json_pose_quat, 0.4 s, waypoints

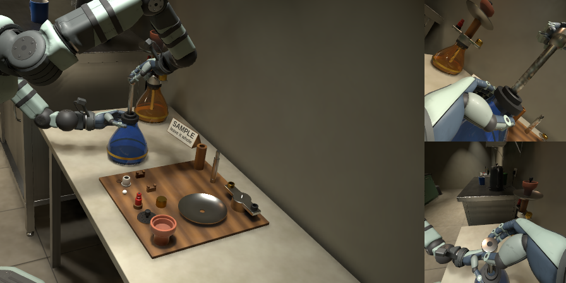R 473 -239 282, -36 62 -70, 90 43 -8, 23, tips 11 19 104, 20 56 105, 4 53 105, -9 37 47. L 475 -237 126, -1 -100 1, -100 1 -1, 46, tips 14 -5 104, 18 -62 105, 4 -65 105, -10 -72 102. Base. Camera -751 -937 834, 84 28 -46, 39 -91 15
{"right": {"position": [0.473, -0.239, 0.282], "rotation": [0.348, -0.505, -0.770, -0.176], "gripper": 0.023, "thumb": [0.011, 0.019, 0.104], "index": [0.020, 0.056, 0.105], "middle": [0.004, 0.053, 0.105], "ring": [-0.009, 0.037, 0.047]}, "left": {"position": [0.475, -0.237, 0.126], "rotation": [0.504, 0.493, -0.502, 0.501], "gripper": 0.046, "thumb": [0.014, -0.005, 0.104], "index": [0.018, -0.062, 0.105], "middle": [0.004, -0.065, 0.105], "ring": [-0.010, -0.072, 0.102]}, "base": [0.000, 0.000, 0.000]}

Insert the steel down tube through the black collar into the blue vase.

{"right": {"position": [0.473, -0.239, 0.232], "rotation": [0.345, -0.506, -0.771, -0.173], "gripper": 0.008, "thumb": [0.015, 0.042, 0.097], "index": [0.018, 0.043, 0.101], "middle": [0.004, 0.046, 0.102], "ring": [-0.009, 0.036, 0.047]}, "left": {"position": [0.475, -0.237, 0.119], "rotation": [0.498, 0.501, -0.503, 0.498], "gripper": 0.032, "thumb": [0.012, -0.048, 0.091], "index": [0.016, -0.038, 0.098], "middle": [0.004, -0.053, 0.101], "ring": [-0.009, -0.068, 0.102]}, "base": [0.000, 0.000, 0.001]}
